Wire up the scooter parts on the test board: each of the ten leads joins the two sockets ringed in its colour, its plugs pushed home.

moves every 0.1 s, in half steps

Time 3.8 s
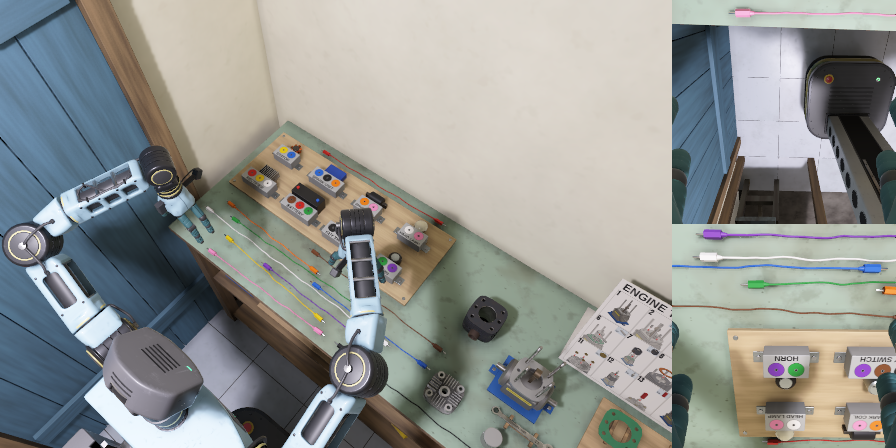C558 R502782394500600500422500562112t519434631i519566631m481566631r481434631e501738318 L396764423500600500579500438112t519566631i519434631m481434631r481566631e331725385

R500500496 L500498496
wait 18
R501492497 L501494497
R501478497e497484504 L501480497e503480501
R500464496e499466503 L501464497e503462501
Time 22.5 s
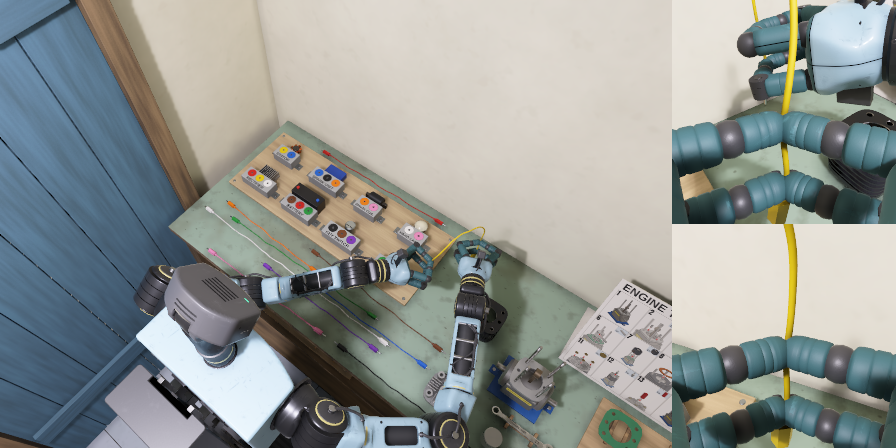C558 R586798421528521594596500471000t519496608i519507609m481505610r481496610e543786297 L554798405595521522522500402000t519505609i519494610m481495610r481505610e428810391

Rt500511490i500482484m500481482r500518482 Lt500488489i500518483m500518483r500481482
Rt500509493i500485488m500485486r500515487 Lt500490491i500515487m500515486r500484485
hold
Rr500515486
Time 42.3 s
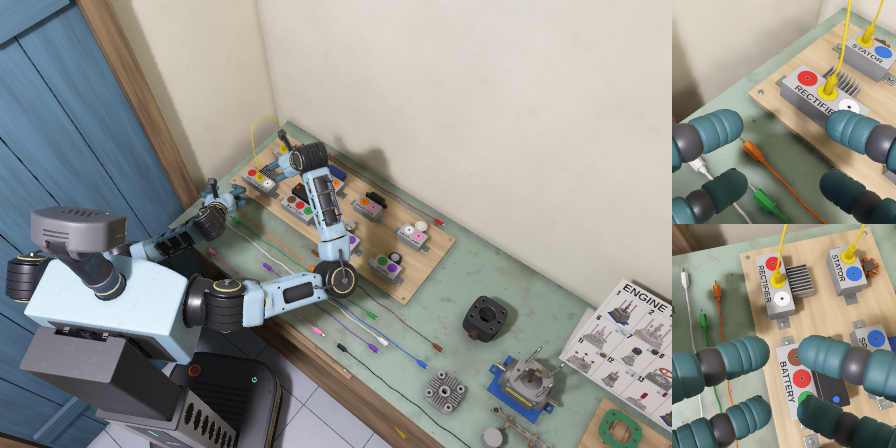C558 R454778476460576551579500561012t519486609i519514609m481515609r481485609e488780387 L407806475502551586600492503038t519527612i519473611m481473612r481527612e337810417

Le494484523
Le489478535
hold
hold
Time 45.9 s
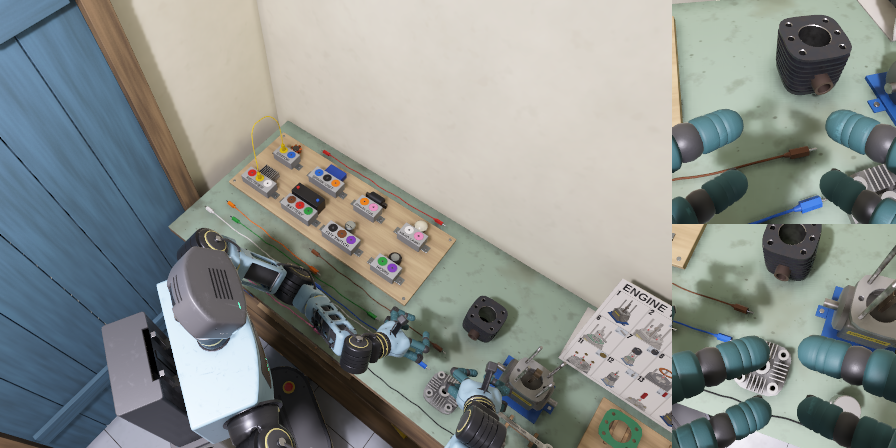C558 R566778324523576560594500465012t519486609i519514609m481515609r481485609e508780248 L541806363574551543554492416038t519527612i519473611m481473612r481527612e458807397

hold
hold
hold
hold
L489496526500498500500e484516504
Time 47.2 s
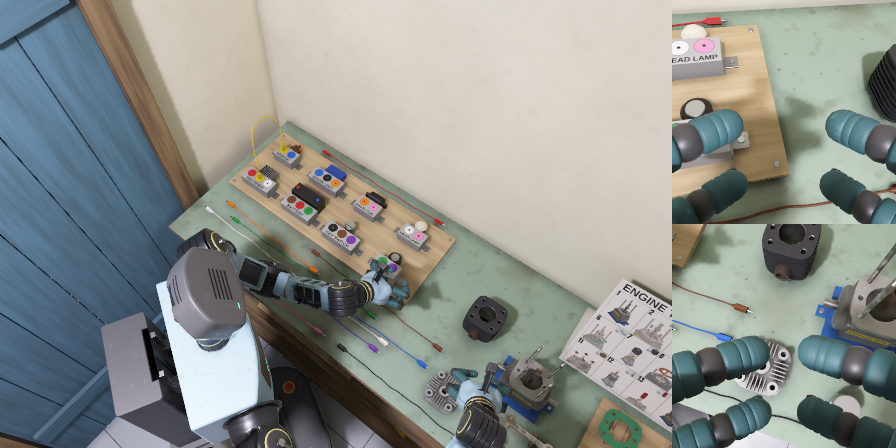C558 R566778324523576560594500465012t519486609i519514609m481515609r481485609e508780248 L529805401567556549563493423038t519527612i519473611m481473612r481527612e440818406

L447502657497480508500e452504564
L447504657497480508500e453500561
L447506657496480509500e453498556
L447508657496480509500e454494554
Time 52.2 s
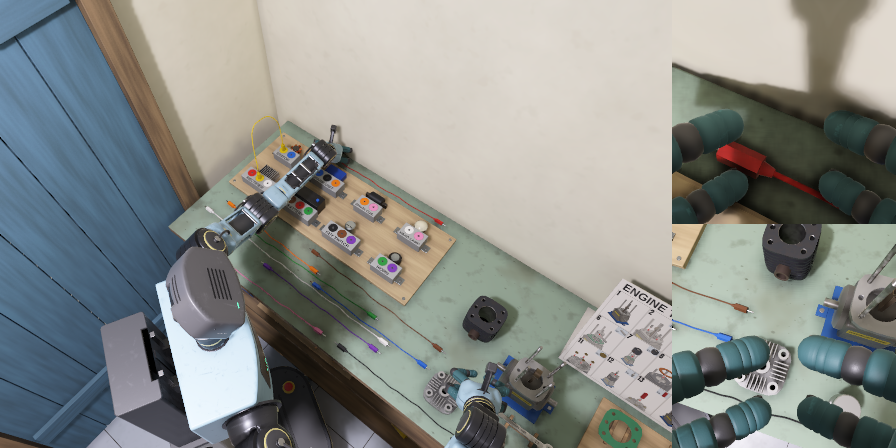C558 R566778324523576560594500465012t519486609i519514609m481515609r481485609e508780248 L487845544514574566596507473035t519525611i519474611m481474611r481526611e434795447

Lm500509498
Lt500494499i500506499m500507499r500494499
Lt500495500i500506499m500506499r500495500
Lt500495500i500506500m500506500r500495500
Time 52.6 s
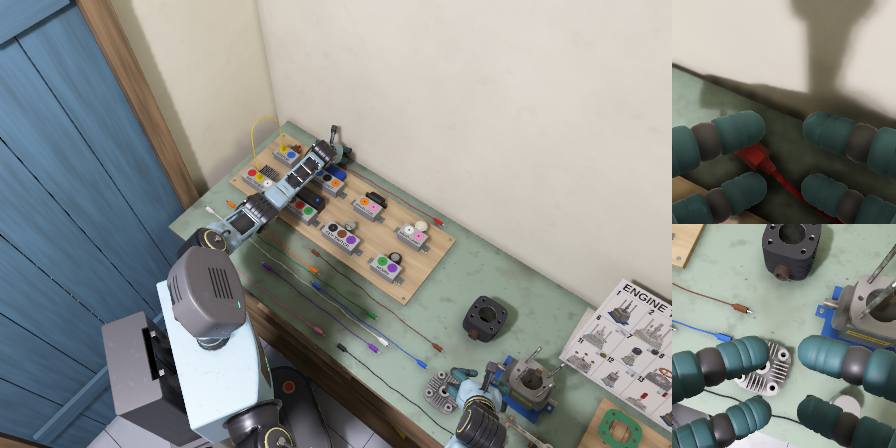C558 R566778324523576560594500465012t519486609i519514609m481515609r481485609e508780248 L487846544513574566596507473015t519515609i519484609m481484609r481516609e434795447

Lt500496500i500505500m500505500r500495500
Lt500498498i500503498m500503498r500497498
Lt500494496i500508494m500509494r500491494
Lt500491493i500513490m500514490r500487490
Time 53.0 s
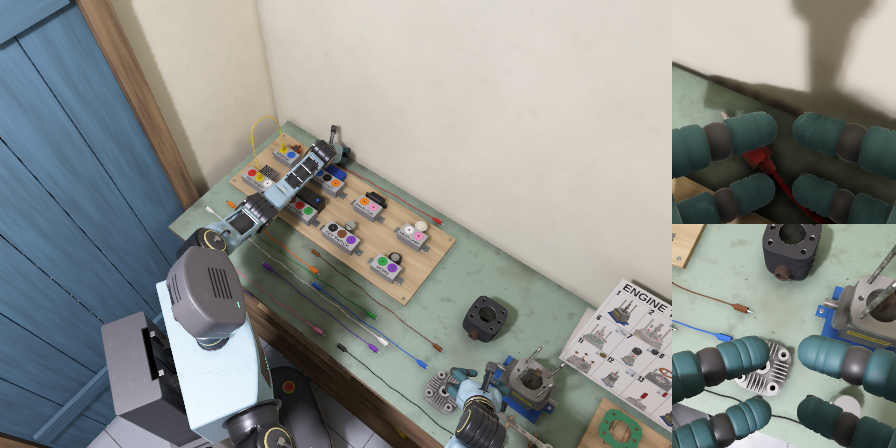C558 R566778324523577560594500465012t519486609i519514609m481515609r481485609e508780248 L487846544513574566596507473005t519511608i519490608m481489608r481511607e434795447

Lt500492495i500511492m500512492r500489492
Lt500503503i500495504m500496504r500504504
Lm500494506r500506506
Lm500493506r500507506
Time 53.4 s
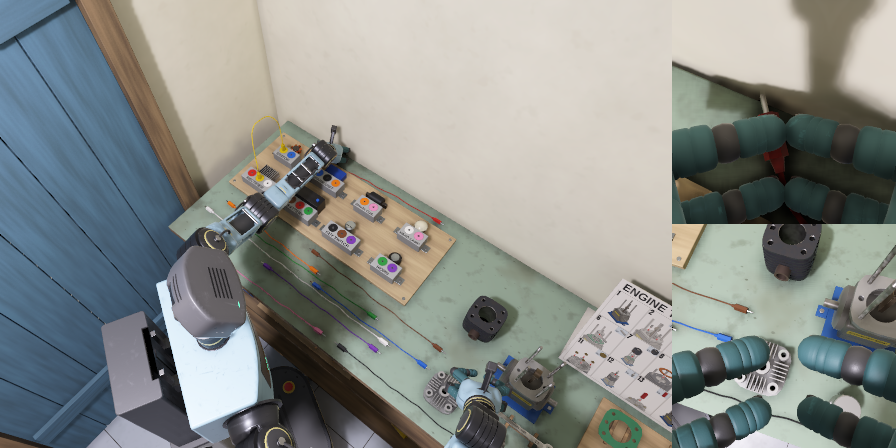C558 R566778324523576560594500465012t519486609i519514609m481515609r481485609e508780248 L487846544513574566596507473001t519509608i519492607m481492607r481509607e434795447

L497500499m500493505r500503503
Lt500501501i500499501
Lr500499500
Lr500499499
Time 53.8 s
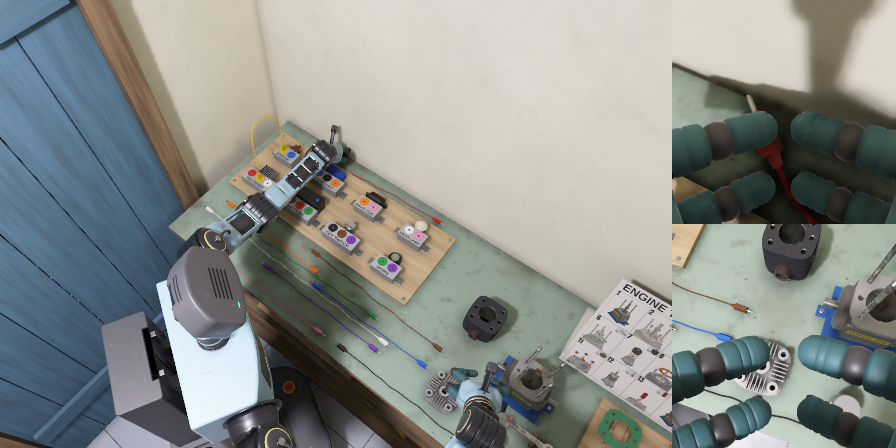C558 R566778324523576560594500465012t519486609i519514609m481515609r481485609e508780248 L487846544513574566596507473006t519511609i519489609m481488610r481512610e434795447

Lt500495500i500505500m500504501r500494499
Lm500505500
Lt500495500i500505500m500506499r500495500
Lt500495500i500505500m500506499r500495500
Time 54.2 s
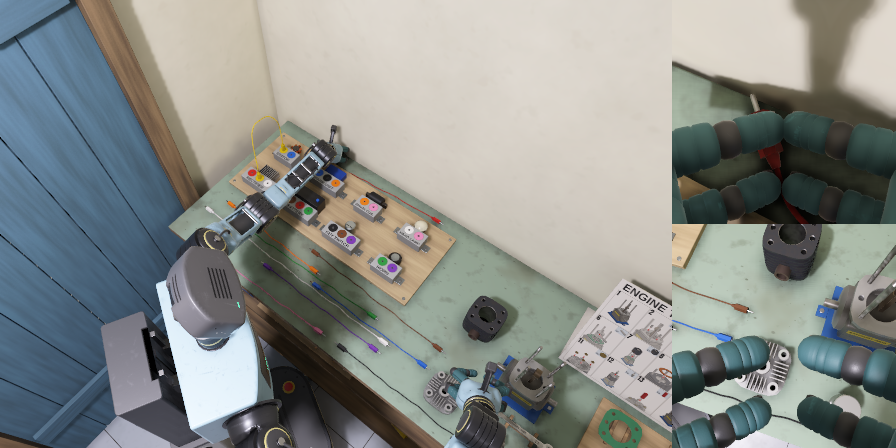C558 R566778324523576560594500465012t519486609i519514609m481515609r481485609e508780248 L486846544513574566596507473000t519507609i519493609m481491610r481507609e434795447

Lt500495500i500505500m500506499r500495500
L499494498t500494499i500506499m500506499r500495499
L499488498i500507498m500507498r500494499
L496480497t500497498i500504497m500504497r500497498
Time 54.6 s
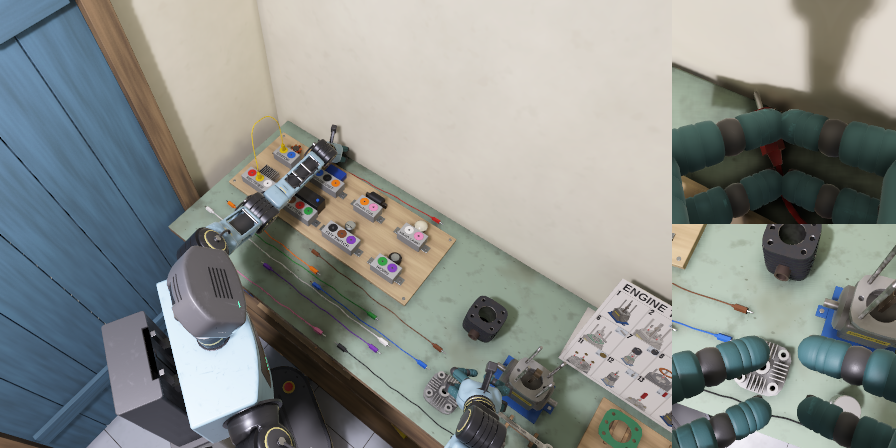C558 R566778324523577560594500465012t519486609i519514609m481515609r481485609e508780248 L487845544513574566596507473000t519504612i519493612m481493612r481506611e434795447

L495470496t500495495i500507494m500507494r500494495
L495452494t500493494i500510492m500510492r500491493
L496432488t500493494i500511491m500510491r500490492
L501406484501502497500i500511492m500510492e477502508
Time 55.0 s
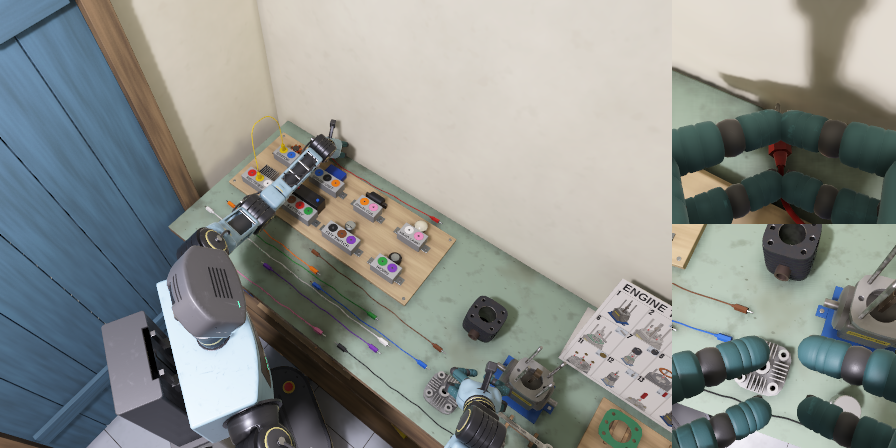C558 R566778324523577560594500465012t519486609i519514609m481515609r481485609e508780248 L486836543513574566596507473000t519504610i519494611m481493611r481505610e431797447

L508386476503504494500e472502508
L514366466508510489500
L519354458513514482500
L524346451517518477500
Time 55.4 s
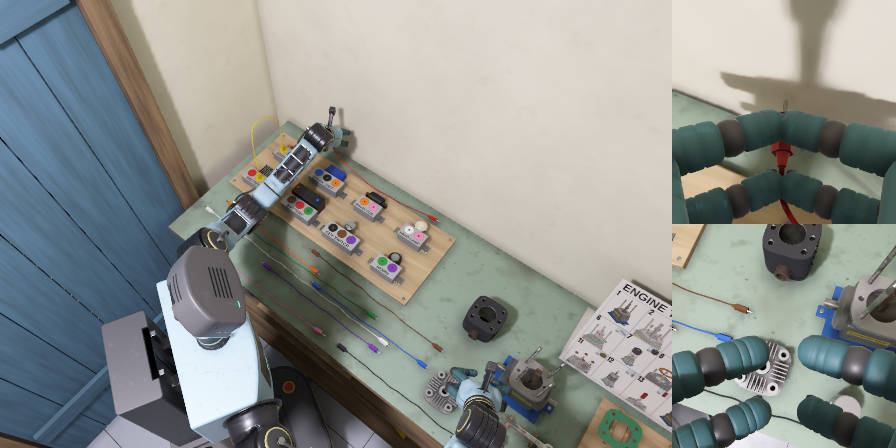C558 R566778324523577560594500465012t519486609i519514609m481515609r481485609e508780248 L489814538522569569595501468000t519504610i519494611m481493611r481505610e426798448

L527344448519520476500
L529346444520522474500e486500503
L533348442522524473500e491496505
L533350442523524470500e498494505
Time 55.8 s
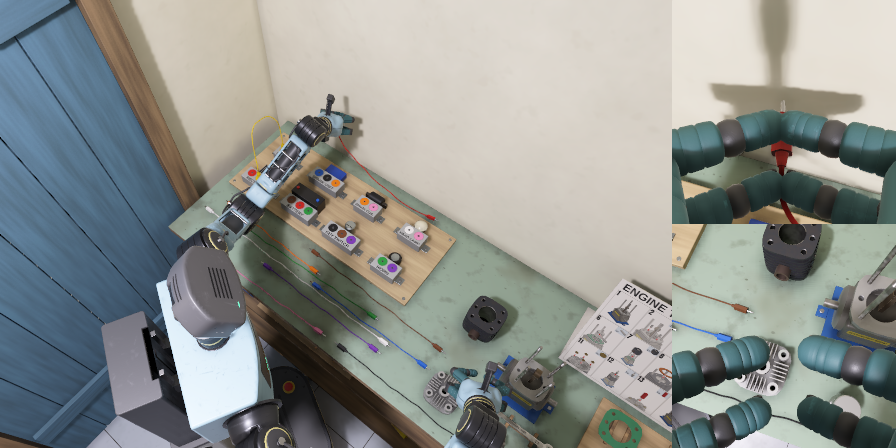C558 R566778324523577560594500465012t519486609i519514609m481515609r481485609e508780248 L495788529541556572589492456000t519504610i519494611m481493611r481505610e423799448

L534350439524526469500e505492504
L536350438526526468500e509490504
L536352436525528466500e513488504
L535354434527530465500e518488504
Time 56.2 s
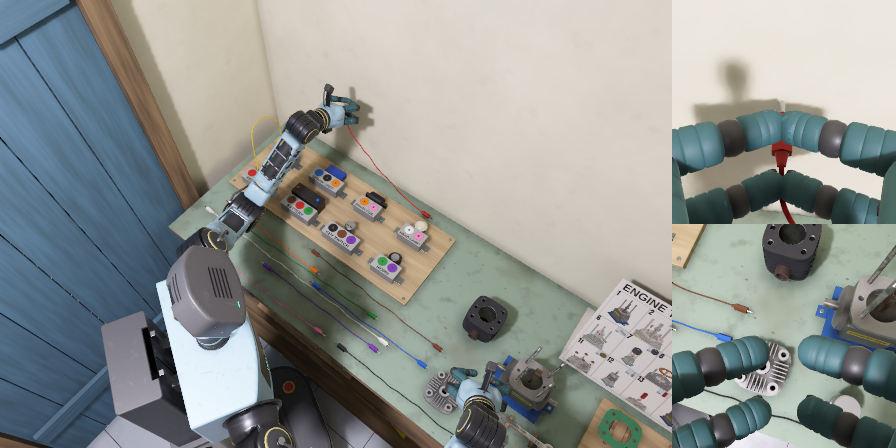C558 R566778324523577560594500465012t519486609i519514609m481515609r481485609e508780248 L502762518560536571579484441000t519504610i519494611m481493611r481505610e424797449

L535354432528530463500e520490503
L534356430530532462500e522490502
L532358427531534459500e522490502
L530360423534536457500e521492501
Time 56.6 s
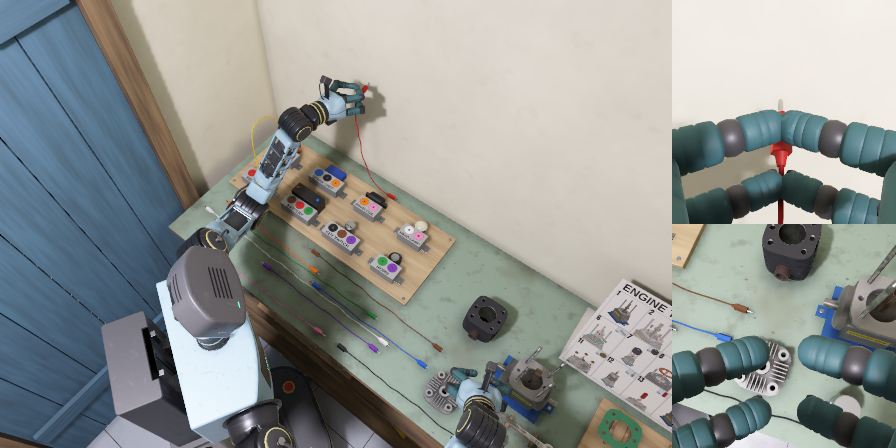C558 R566778324523577560594500465012t519486609i519514609m481515609r481485609e508780248 L508740508576513564565480427000t519504610i519494611m481493611r481505610e427795450

L526362421537538454500e520492499
L524370417538540451500e516496496
L519376411539542450500
L514394402539542450500
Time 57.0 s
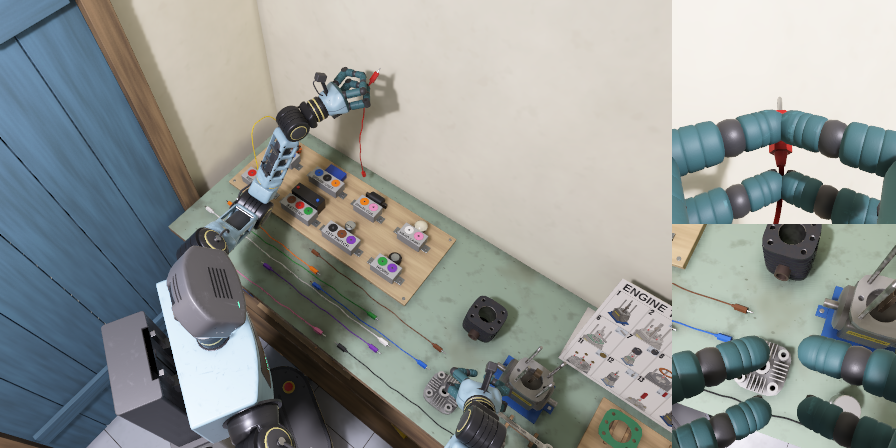C558 R566778324523577560594500465012t519486609i519514609m481515609r481485609e508780248 L513714491588475541538485409000t519504610i519494611m481493611r481505610e430794450

L509412396539540450500
L502438393534536453500
L497462395529532460500
L496484407519522472500
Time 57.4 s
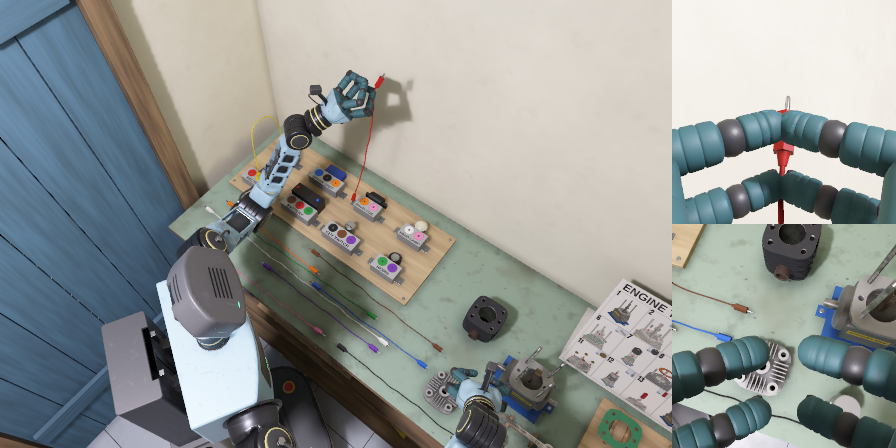C558 R566778324523577560594500465012t519486609i519514609m481515609r481485609e508780248 L514704475584449518519496402000t519504610i519494611m481493611r481505610e430796448

L496498423511514483500
L497504443
L497504459
L497502477
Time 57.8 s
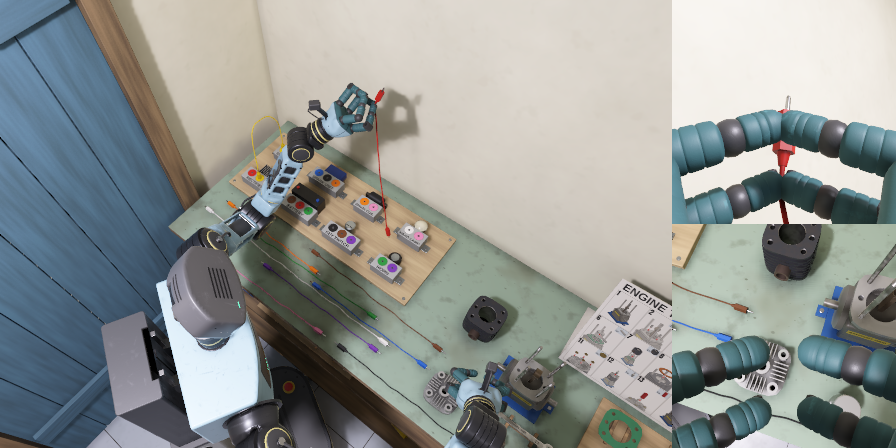C558 R566778324523577560594500465012t519486609i519514609m481515609r481485609e508780248 L514704464581443511513499401000t519504610i519494611m481493611r481505610e430800445

hold
L498500496
hold
hold
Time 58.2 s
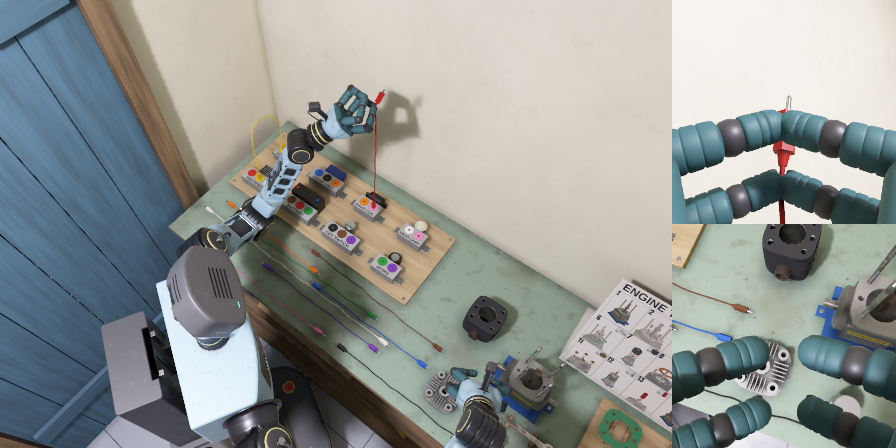C558 R566778324523577560594500465012t519486609i519514609m481515609r481485609e508780248 L514704462581442511512499401000t519504610i519494611m481493611r481505610e431801444

hold
hold
hold
R498500496
